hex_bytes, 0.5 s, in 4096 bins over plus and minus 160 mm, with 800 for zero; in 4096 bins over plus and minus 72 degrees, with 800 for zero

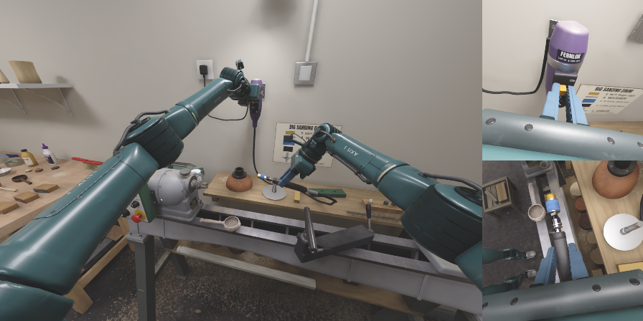R 148 317 487, -50 85 15, 29 1 96, 20. L 50 64 716, 37 35 86, 92 1 -40, 12. Base. Head 18 26. Camera 511, 0 43 90, 100 0 0

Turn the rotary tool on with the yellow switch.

800800800800800800FFF88C7FC7C9800800800FFF800800800800800
